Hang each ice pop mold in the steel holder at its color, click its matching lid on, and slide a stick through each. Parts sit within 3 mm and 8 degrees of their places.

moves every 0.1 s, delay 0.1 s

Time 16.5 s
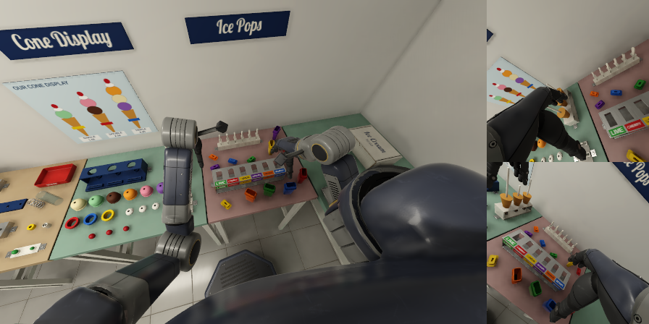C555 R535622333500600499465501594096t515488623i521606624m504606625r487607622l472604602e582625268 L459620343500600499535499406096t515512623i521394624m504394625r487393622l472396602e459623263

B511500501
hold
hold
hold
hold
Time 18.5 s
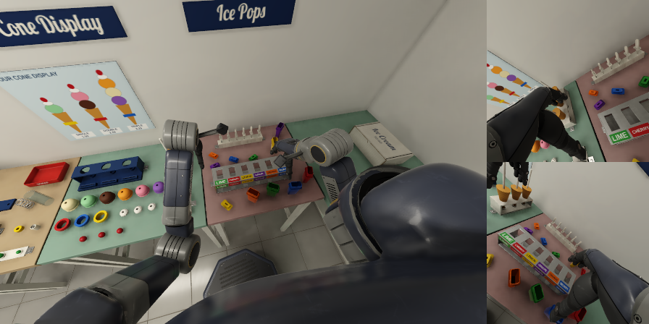C555 R535623334500600500465500594096t515488623i521606624m504606625r487607622l472604602e580626268 L459621344500600500535500406096t515512623i521394624m504394625r487393622l472396602e458624264

R500520499e500520500 L500520499e500520500
R499520498e500520500 L499520498e500520500
R499518498e501519502 L499518498e500519501
R499518498e501519502 L499518499e500519501
R500519499e500520501 L500519499e500519501
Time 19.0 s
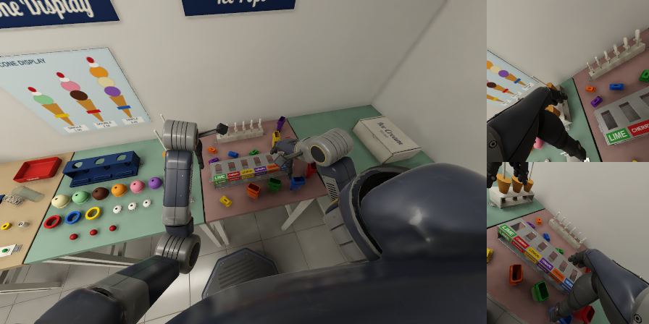C555 R535623334500600500465500594096t515488623i521606624m504606625r487607622l472604602e580626268 L459621344500600500535500406096t515512623i521394624m504394625r487393622l472396602e458624264

R500519499e500520501 L500519499e500520501
R499519498e500520501 L499519498e500520500
R499519498e501520501 L499519498e500520500
R500520499e501520501 L500520499e500520500
R500519499e501520501 L500519499e500520501
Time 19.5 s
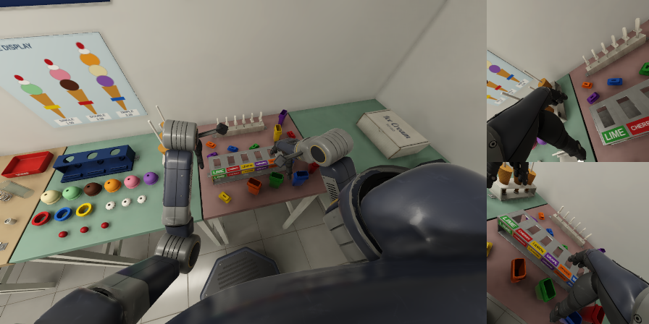C555 R535623334500600500465500594096t515488623i521606624m504606625r487607622l472604602e580626268 L459621344500600500535500406096t515512623i521394624m504394625r487393622l472396602e458624264

R500517499e502519503 L499517499e500519502
R499514499e505516508 L499514499e501517504
R499509498e505511508 L499508499e501512503
hold
L500500498
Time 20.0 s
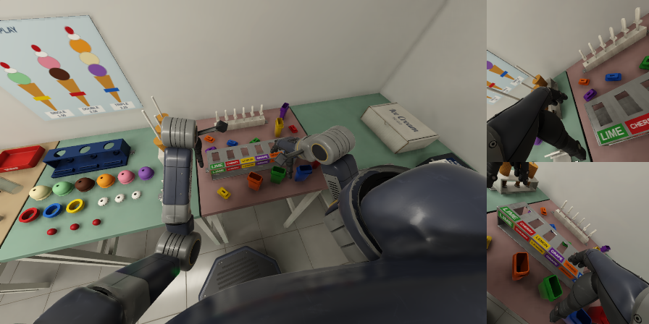C555 R535621333500600500465500594096t515488623i521606624m504606625r487607622l472604602e582625271 L459619344500600500535500406096t515512623i521394624m504394625r487393622l472396602e458623265

hold
hold
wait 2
Ri499500500m500491500r500498500 L499500499
Ri497500500m500470494r500475500l501490505
Ri495500500m501448474r501445484l504460505
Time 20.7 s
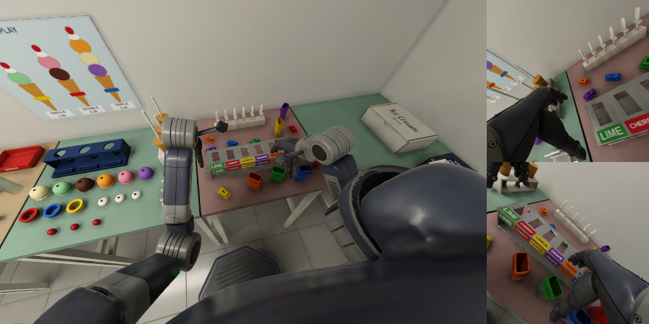C555 R535621334500600500465500594096t515488623i520606624m504600625r487604622l472604602e582625270 L459619344500600500535500406096t515512623i521394624m504394625r487393622l472396602e458623265

Ri495500500m502451454r502442458l507438483
Rm502472458r502464448l506450456
Rr501489467l503478457
Rr501499489l500499478
Rr501500498l500500494
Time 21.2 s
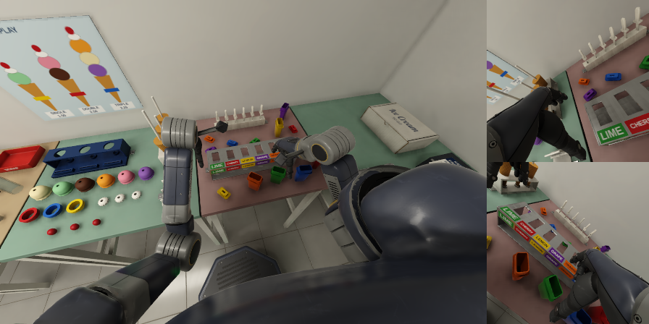C555 R535621334500600500465500594072t515488623i515605624m506544575r490540571l479538565e582625270 L459619344500600500535500406096t515512623i521394624m504394625r487393622l472396602e458623265

Rr500500498l501500498
Rr500500496l500500496
Rr500500498l500500498
Rr500500498l500500499
Rl500501499
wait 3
R500496499500497500500t500504501i500491502 L498498493
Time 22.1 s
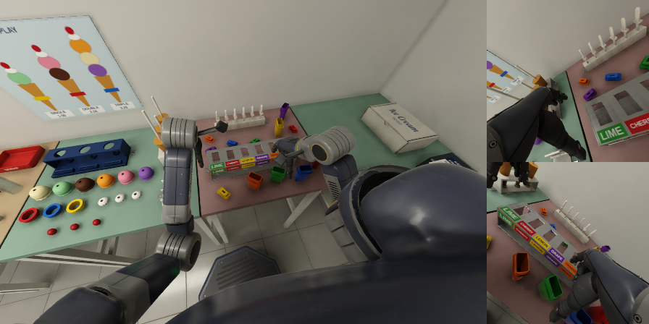C555 R535621334500600500465500594072t515488623i515605624m506544575r490540566l478539559e582625270 L459619344500600500535500406096t515512623i521394624m504394625r487393622l472396602e458623265

R499492499500493500500t500512502i500483502 L497495485
R499493498500486500500t500511501 L494491474
R499497497500478500500t500512500i500496500 L491488464
R498499496501473500500t500499500i500501500 L489485455
R498501496501471500500t500510501i501488500m500500498r500500499l501500499 L489483451
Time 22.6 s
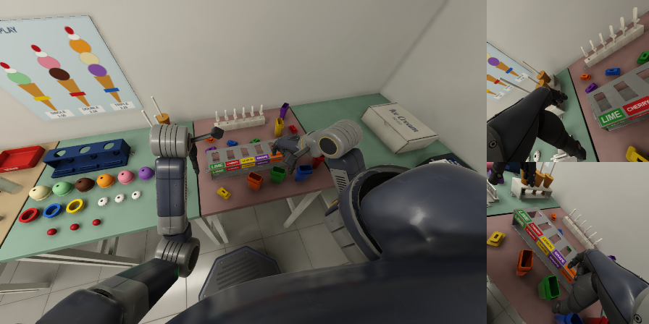C555 R534619333500600499441500581050t515502625i515590626m506544575r490540566l478539559e587622272 L456615331500600500535500406096t515512623i521394624m504394625r487393622l472396602e457626260

R499502497500476500500t500503500i500498500m500500499r500501500l501500500 L490485457e516502490
R499502498500481500500t500513500i500490500m500500499r500500499l500500499 L491488466e539497489
R499502498500483500500t500499499i500505499m500500501r500500501l500500501 L493490470e547492489
R500503498500484500500 L493490467e549487490
R499505497500483500500 L491487459e554480490
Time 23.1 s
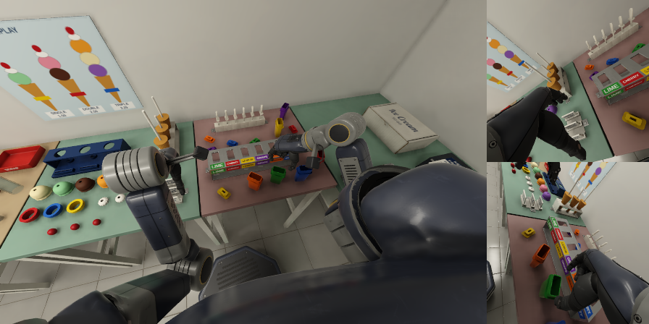C555 R534621332500600500413500550041t515508625i515584625m506544574r490540566l479539559e590619274 L451608311500600501535500406096t515512623i521394624m504394625r487393622l472396602e475624254

R498506497500485500500 L490486456e552474493
R499506498500491500500r500500499 L491489463e540475497
R499505498500496500500 L493493474e527480499
R499503499 L496496484e517486500
L498497491e510492500
